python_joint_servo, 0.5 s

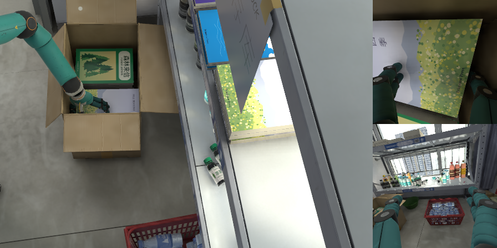R joints -12 15 56 138 120 -51 31, 330 -387 768, 91 41 -7, 40 -91 -8, 126, tips 0 -75 146, 12 74 147, -12 74 147. L joints 59 63 -77 69 49 -26 60, 443 433 263, 22 6 -97, -96 -17 -23, 126, tips 0 72 146, 12 -72 146, -12 -72 147. Torso joints 230. Base. Camera 811 -599 2372, 1 44 -90, 99 13 8
right.servo_j([-0.210, 0.262, 0.971, 2.406, 2.097, -0.896, 0.547])
right.gripper.move(0.126)
right.move_thumb(0.000, -0.075, 0.146)
right.move_index(0.012, 0.074, 0.147)
right.move_middle(-0.012, 0.074, 0.147)
left.servo_j([1.030, 1.094, -1.346, 1.208, 0.855, -0.453, 1.054])
left.gripper.move(0.126)
left.move_thumb(0.000, 0.072, 0.146)
left.move_index(0.012, -0.072, 0.146)
left.move_middle(-0.012, -0.072, 0.147)
torso.move(0.230)
base.move(0.000, 0.000, 0.000)

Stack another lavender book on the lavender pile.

right.servo_j([-0.210, 0.263, 0.971, 2.406, 2.096, -0.895, 0.548])
left.servo_j([1.018, 1.080, -1.300, 1.183, 0.770, -0.439, 1.096])
left.gripper.move(0.124)
left.move_thumb(0.000, 0.070, 0.147)
left.move_index(0.012, -0.070, 0.146)
left.move_middle(-0.012, -0.071, 0.147)
